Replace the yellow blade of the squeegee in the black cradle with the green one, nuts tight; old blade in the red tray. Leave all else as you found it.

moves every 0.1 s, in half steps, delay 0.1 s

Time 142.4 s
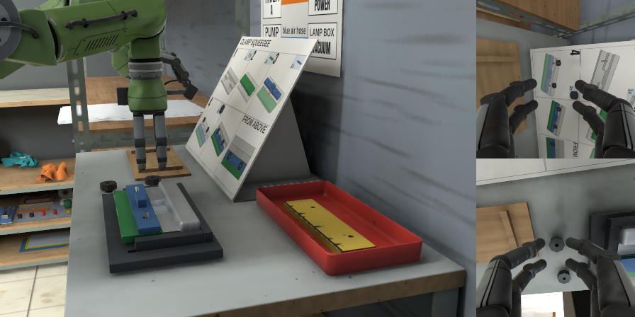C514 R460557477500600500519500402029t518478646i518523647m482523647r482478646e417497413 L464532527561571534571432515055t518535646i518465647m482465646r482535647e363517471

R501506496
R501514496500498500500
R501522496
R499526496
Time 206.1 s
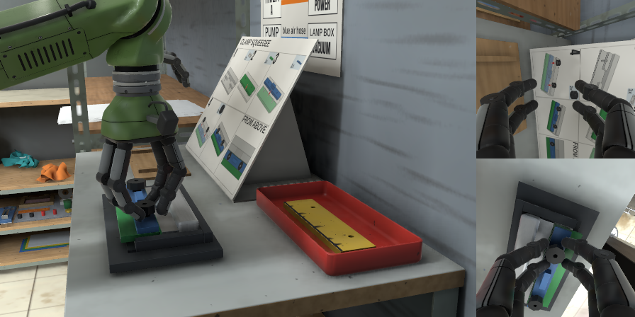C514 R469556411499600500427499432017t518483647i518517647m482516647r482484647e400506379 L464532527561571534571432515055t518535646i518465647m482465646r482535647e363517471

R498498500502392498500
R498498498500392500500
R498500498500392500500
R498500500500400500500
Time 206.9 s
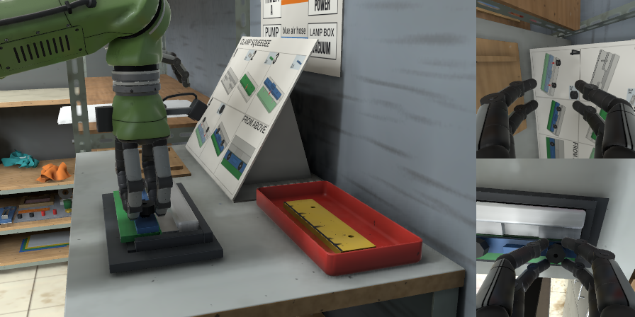C514 R469556411500600500537500407017t518483647i518517647m482516647r482484647e399501379 L464532527561571534571432515055t518535646i518465647m482465646r482535647e363517471

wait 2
R498498500t500503500i500497500m500497500r500503500
R498496500500502500500t500506500i500495500m500495500r500505500
R498496500500504500500i500495500m500495500r500505500
Rt500506500i500495500m500495500r500505500
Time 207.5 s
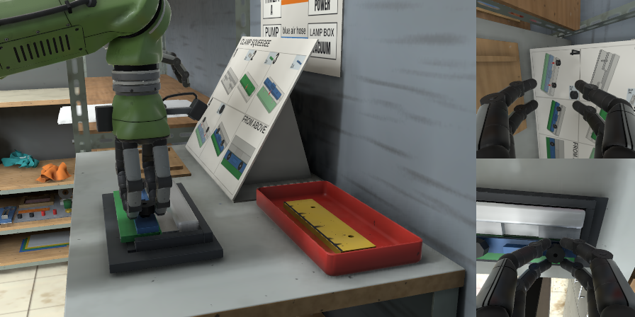C514 R469556411500600500537500407010t518487647i518514647m482513647r482487647e399501379 L464532527561571534571432515055t518535646i518465647m482465646r482535647e363517471

R498498500500504500500t500506500i500494500m500495500r500505500
R498500498500508500500t500506500i500494500m500495500r500506500
R498500498500520498500t500506499i500493499m500494499r500506499
R498502498500536500500t500506497i500493497m500494497r500507497
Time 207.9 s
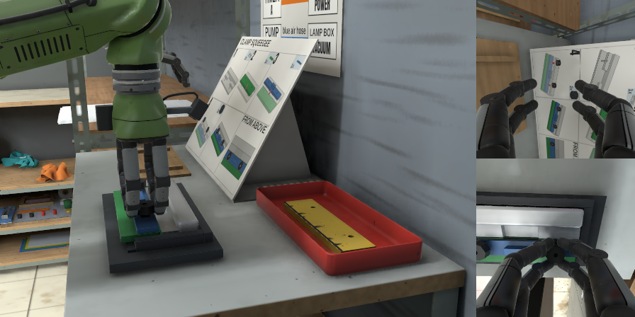C514 R469555411500600500531500405003t518491648i518510648m482509647r482490648e399501379 L464532527561571534571432515055t518535646i518465647m482465646r482535647e363517471

R498502498500566500500t500512494i500484492m500485493r500516492
R498502498500594500500t500519491i500475487m500477488r500524487
R498500498500604500500t500519490i500474486m500475487r500525486
R498498498500608500500
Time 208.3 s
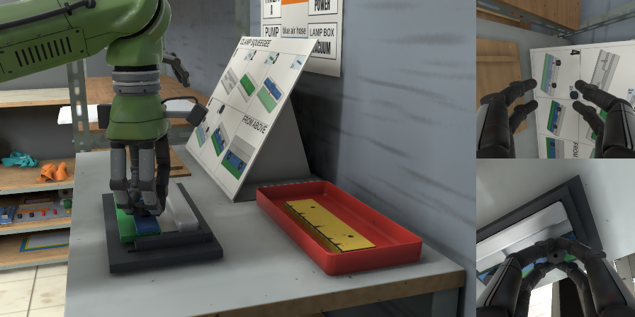C514 R469556411500600500476500403000t519495647i518506646m482505646r482495645e399503379 L464532527561571534571432515055t518535646i518465647m482465646r482535647e363517471

R498498500500608500500i500477487
R498498500500606500500m500479488
R498498500500606500500
R500498500500606500500
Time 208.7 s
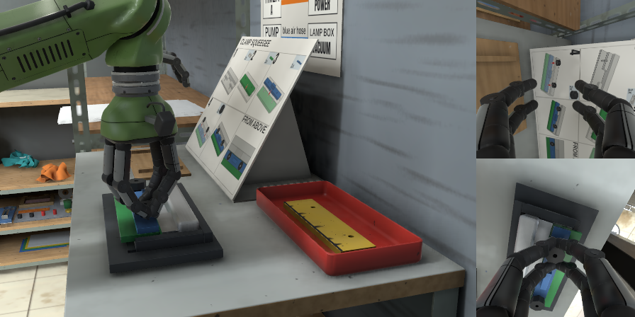C514 R469556411500600500413500451000t520496646i518505646m482504645r482495645e400507379 L464532527561571534571432515055t518535646i518465647m482465646r482535647e363517471

R500498500500608500500
R498498498500608500500
R498498498500606500500
R498498498498606500500
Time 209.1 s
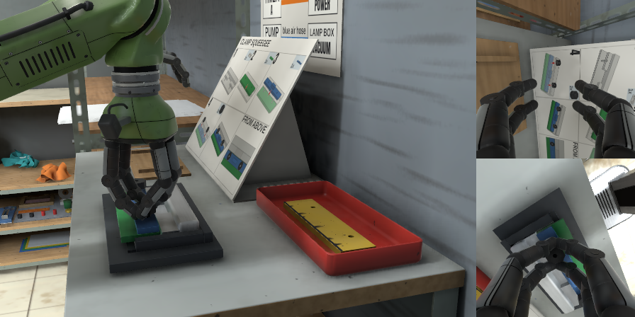C514 R469556411500600500405500531000t520496646i518505646m482504645r482495645e401511380 L464532527561571534571432515055t518535646i518465647m482465646r482535647e363517471

R498498500500606500500
R498498500500608500500
R498498500500608500500
R498498500500606500500
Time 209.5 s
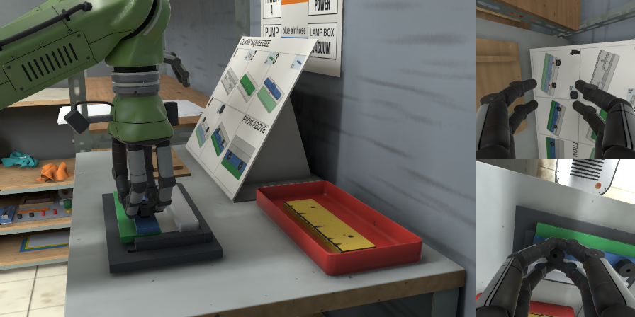C514 R469556411500600500457500590000t520497646i518504646m482504645r482495645e401514380 L464532527561571534571432515055t518535646i518465647m482465646r482535647e363517471

R498498500500606500500
R498498500500606500500
R496498499502606500500
R496498499502606500500
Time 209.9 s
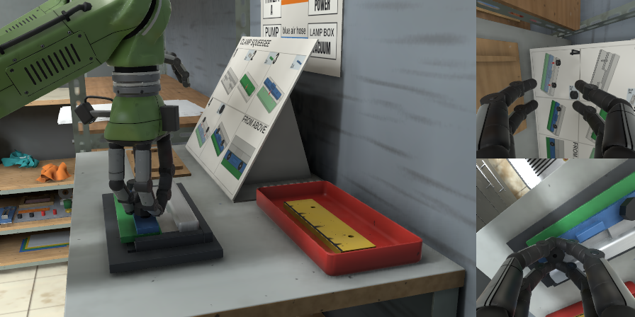C514 R469556411500600500536500593000t520497646i518505646m482504645r482495645e402518381 L464532527561571534571432515055t518535646i518465647m482465646r482535647e363517471

R496498499500608500500
R496498499500608500500
R496498499500606500500r500522488
R496498499500606500500
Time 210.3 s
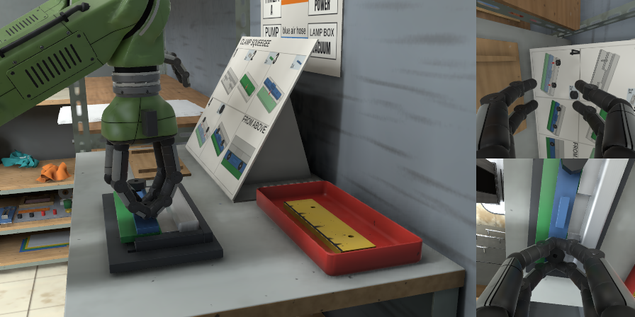C514 R469556411500600500593500537000t520497646i518505646m482504645r482496645e403521381 L464532527561571534571432515055t518535646i518465647m482465646r482535647e363517471

R496498501500606500500
R496498499500600500500
R496498499500562500500
hold
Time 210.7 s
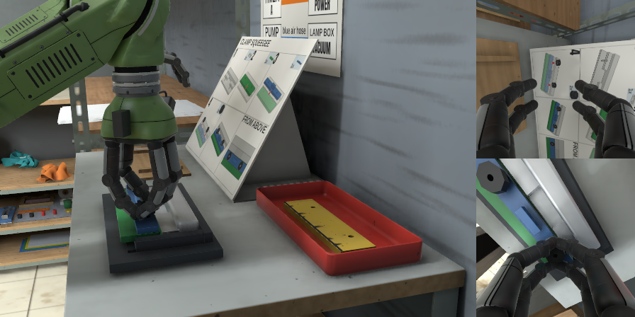C514 R469556411500600500593500464000t520497646i518505646m482504645r482496645e404522381 L464532527561571534571432515055t518535646i518465647m482465646r482535647e363517471

hold
hold
Rt498513493i500480488m500482489r500519489
R498498500500496500500t499502497i500492495m500493495r500507495
R498498500500486500500t499491500i500506499m500507500r500493500
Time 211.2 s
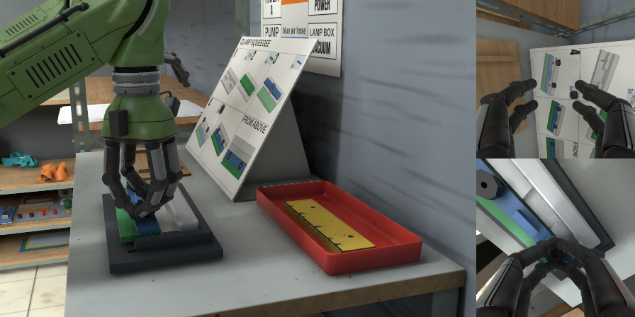C514 R469556411500600500592500461000t520497645i518505646m482504645r482495645e404522381 L464532527561571534571432515055t518535646i518465647m482465646r482535647e363517471

R496498499502470500500t499487501i500511501m500511501r500489501
R496498499500438500500t498487502i500512501m500512502r500489501
R498498500500408500500i500510501m500511502r500490501
R500498500500394500500t499498501i500505501m500505501r500497501
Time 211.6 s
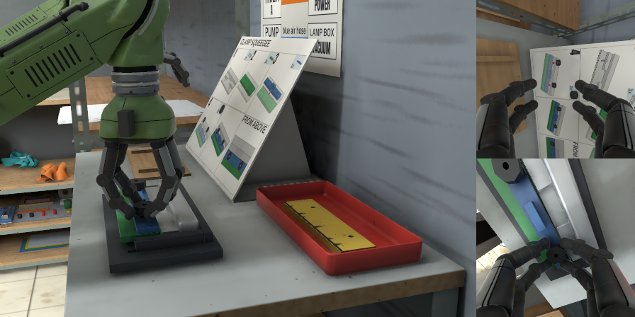C514 R469556411500600500600500495016t519484646i518516646m482515646r482485646e403521381 L464532527561571534571432515055t518535646i518465647m482465646r482535647e363517471

R500498500500392500500t500501500i500500501m500501500
R498500500500392500500i500498500m500498500
R498500498500392500500r500501500
R498498498500392500500
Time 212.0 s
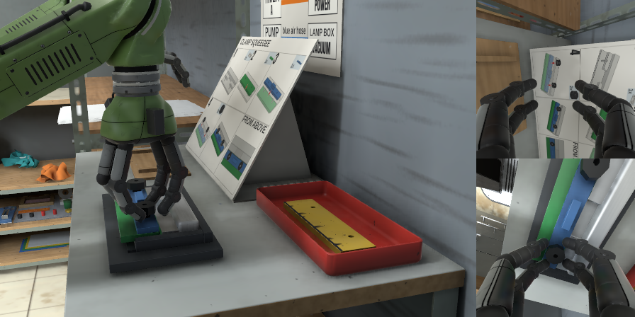C514 R469556411500600500571500570018t518483647i518517647m482517647r482483647e403518381 L464532527561571534571432515055t518535646i518465647m482465646r482535647e363517471

R498498500500392500500
R498498500500392500500
R498500500500392500500
R498500498500392500500
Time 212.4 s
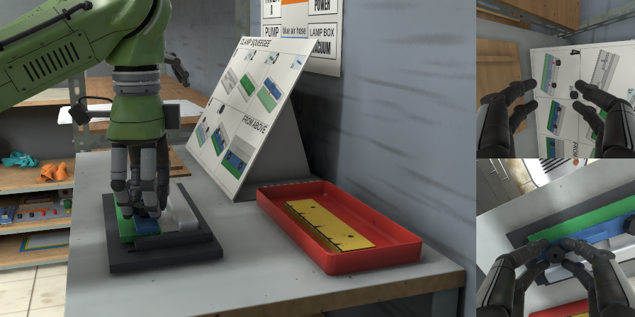C514 R469556411500600500497500600017t518484647i518517647m482516647r482483647e402515380 L464532527561571534571432515055t518535646i518465647m482465646r482535647e363517471

R498498500500392500500
R498498500500392500500
R498500500500392500500
R498498498500392500500
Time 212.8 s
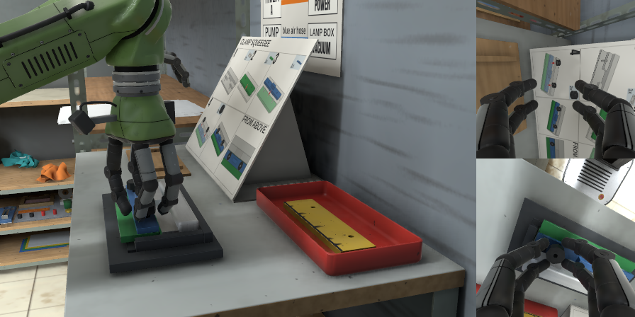C514 R469556411500600500424500565017t518484647i518517647m482516647r482483647e401512380 L464532527561571534571432515055t518535646i518465647m482465646r482535647e363517471

R498498498500392500500
R498498500502392500500
R498500500502392500500
R498500500500392498500
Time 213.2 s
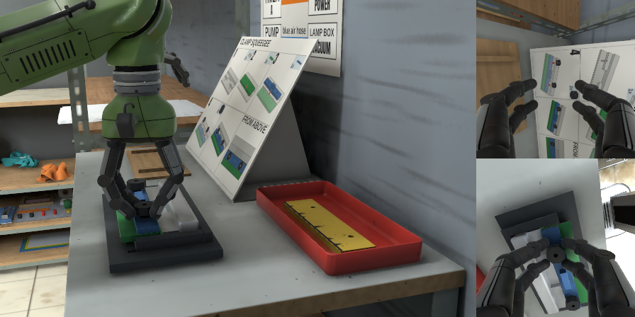C514 R469556411499600500401499488017t518484647i518517647m482516647r482483647e401509380 L464532527561571534571432515055t518535646i518465647m482465646r482535647e363517471

R498498500500392498500
R496498497500392500500
R498498498500392500500
R498500500500394500500
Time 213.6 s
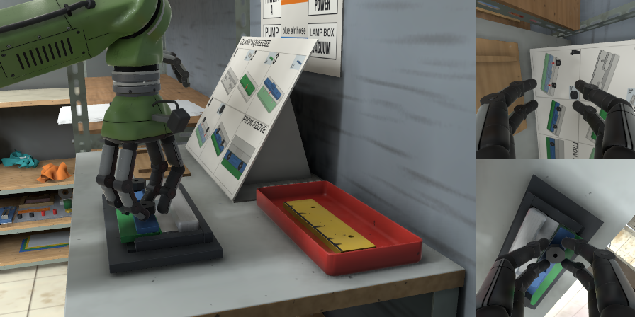C514 R469556411500600500442500418017t518484647i518517647m482516647r482483647e400505379 L464532527561571534571432515055t518535646i518465647m482465646r482535647e363517471

R498500500500392498500
R498500500500392500500
R498498498500400500500
R498498498502438500500
